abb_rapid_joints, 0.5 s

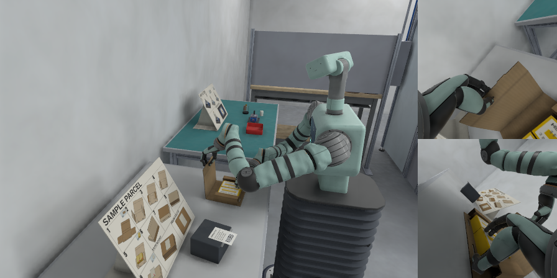R joints 21 35 -49 118 36 -38 19, 374 9 26, 27 41 -87, 47 73 49, 51, tips 13 7 100, 18 70 105, 3 71 105. L joints 64 29 -49 99 72 -114 99, 527 45 140, -5 0 -100, -100 4 5, 0, tips 15 -43 100, 21 -51 104, 4 -52 104. Torso joints 289. Base. Camera 262 1252 787, 20 -90 -38, -97 -23 2
T_ROB_R: MoveAbsJ [20.6,34.8,-49.4,118.5,35.8,-38.0,18.8], vmax, fine, tool0;
T_ROB_R: g_MoveTo 50.9;
T_ROB_R: Set_thumb [12.9,7.2,100.4];
T_ROB_R: Set_index [17.7,70.5,105.4];
T_ROB_R: Set_middle [3.2,70.8,104.8];
T_ROB_L: MoveAbsJ [63.5,29.4,-48.9,98.9,72.2,-113.6,99.4], vmax, fine, tool0;
T_ROB_L: g_MoveTo 0.0;
T_ROB_L: Set_thumb [15.4,-43.3,99.9];
T_ROB_L: Set_index [21.1,-51.3,104.1];
T_ROB_L: Set_middle [4.2,-52.4,104.0];
Set_torso [289.2];
Set_base [0.0,0.0,0.0];

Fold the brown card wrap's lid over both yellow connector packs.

T_ROB_R: MoveAbsJ [20.3,34.5,-49.9,116.8,35.2,-36.2,17.8], vmax, fine, tool0;
T_ROB_R: g_MoveTo 60.9;
T_ROB_R: Set_thumb [14.1,-4.4,100.6];
T_ROB_R: Set_index [17.7,70.3,105.4];
T_ROB_R: Set_middle [2.7,68.8,105.3];
T_ROB_L: MoveAbsJ [57.5,32.8,-53.0,117.9,54.5,-117.0,109.3], vmax, fine, tool0;
T_ROB_L: Set_thumb [17.4,-64.6,85.8];
T_ROB_L: Set_index [17.1,-31.3,94.1];
T_ROB_L: Set_middle [4.1,-43.2,99.8];
